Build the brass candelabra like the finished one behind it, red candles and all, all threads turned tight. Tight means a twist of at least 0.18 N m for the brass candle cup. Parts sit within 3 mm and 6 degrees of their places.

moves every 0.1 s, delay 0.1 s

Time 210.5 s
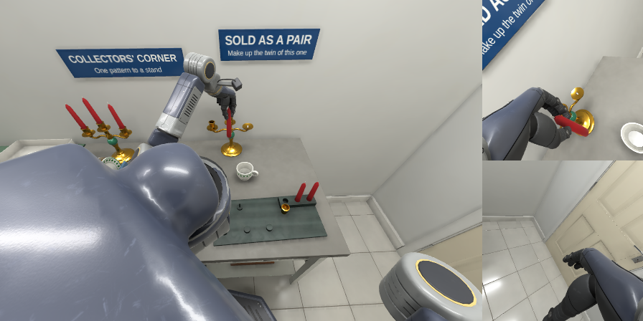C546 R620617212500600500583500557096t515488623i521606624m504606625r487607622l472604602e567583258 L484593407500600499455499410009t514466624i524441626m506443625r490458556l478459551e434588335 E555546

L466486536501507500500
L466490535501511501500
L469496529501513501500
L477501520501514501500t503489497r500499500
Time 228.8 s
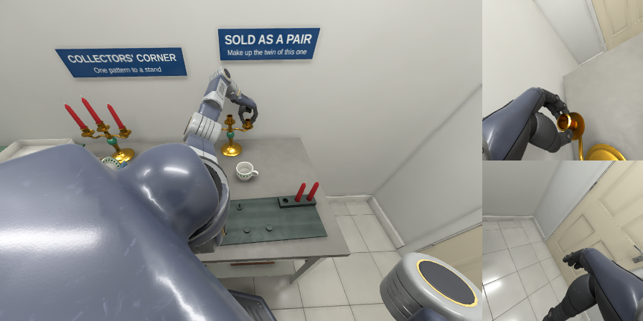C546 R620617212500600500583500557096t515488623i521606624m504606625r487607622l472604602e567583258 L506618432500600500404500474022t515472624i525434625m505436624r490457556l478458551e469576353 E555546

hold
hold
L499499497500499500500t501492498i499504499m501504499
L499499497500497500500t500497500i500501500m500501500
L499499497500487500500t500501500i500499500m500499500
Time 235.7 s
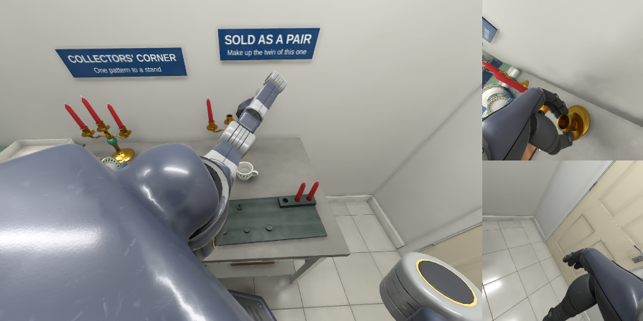C546 R620617212500600500583500556096t515488623i521606624m504606625r487607622l472604602e567583258 L506618431499600500588501453032t515477624i524430625m506430625r490459565l478460558e493582350 E555546

Lt500496500i500504500m500505500
Lt500496500i500504500m500505500
Lt500496500i500504500m500505500
Lt500501500i499500500m500505500
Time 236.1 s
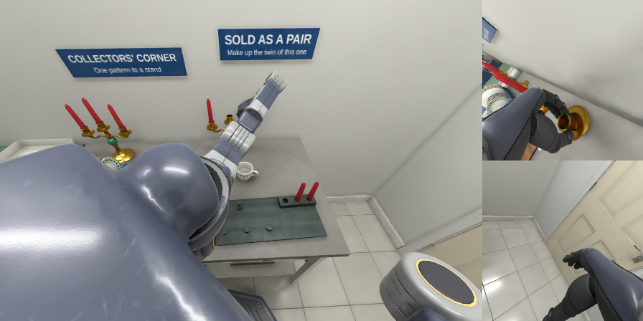C546 R620617212500600500583500556096t515488623i521606624m504606625r487607622l472604602e567583258 L506618431499600500588501453025t515473624i524433625m506435626r490460566l479461560e493582350 E555546

Lt500499500m500501500
Lt500495499i499502500m500502499l500500499
Lt501490498i500505499m500503498r500500497l500500497
L500499498500501499500t500493498i500504499m500502498l501500497
L499499499500514499500t501493499m500503499r500500497e483513498
L499499499500530500500i499504499m500504499r500500497l501499497
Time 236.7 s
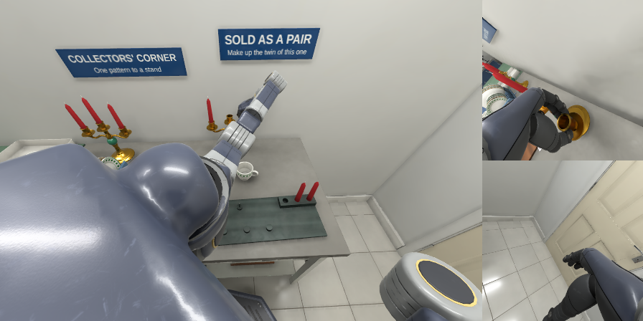C546 R620617212500600500583500556096t515488623i521606624m504606625r487607622l472604602e567583258 L506618431500600500588500452023t515472624i524433625m506435625r490460564l479461557e493582350 E555546

L499499498501539500500t501492498m500504499
L500499498500545500500t500491498r500500497
L500499498500550500500t500490497i500505499m500504498r500500497l500500498e465522489
L500499498500552500500t499490497i500506498m500505498l500500498
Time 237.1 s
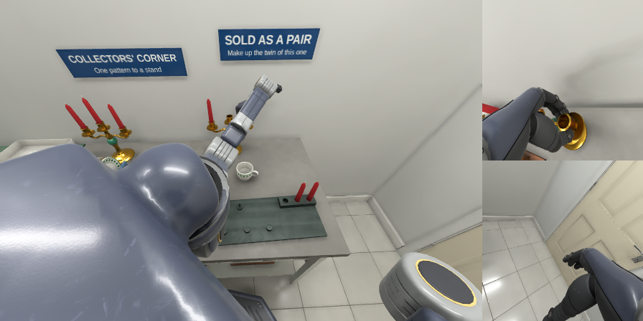C546 R620617212500600500583500557096t515488623i521606624m504606625r487607622l472604602e567583258 L506619431500600500550500414022t516472624i523433625m506436625r490460561l479460555e479595346 E555546

L500499498500552500500r500499497l500500498
L501499498500552500500l500499498
L501499498500552500500i499506499
L500499497499552500500
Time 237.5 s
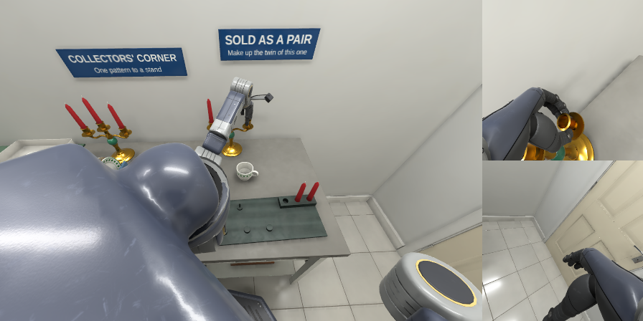C546 R620617212500600500582500557096t515488623i521606624m504606625r487607622l472604602e567583258 L507619431499600500475500403022t515471624i524433625m506435625r490459558l479460552e467600343 E555546

L500499497499550499500t501491498r500499499l500499499
L501499497500543499500
L500498497500536500500
L500499497499531500500r499498499
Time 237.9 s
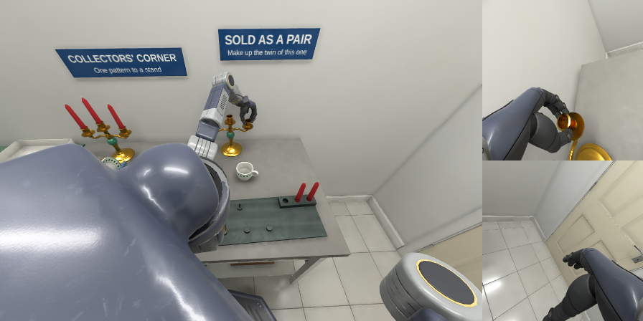C546 R620617212500600500582500557096t515488623i521606624m504606625r487607622l472604602e567583258 L506619431500600501417500444022t515472624i524434625m506435625r490458556l478459551e466590347 E555546

L501499496499519500500
hold
hold
hold
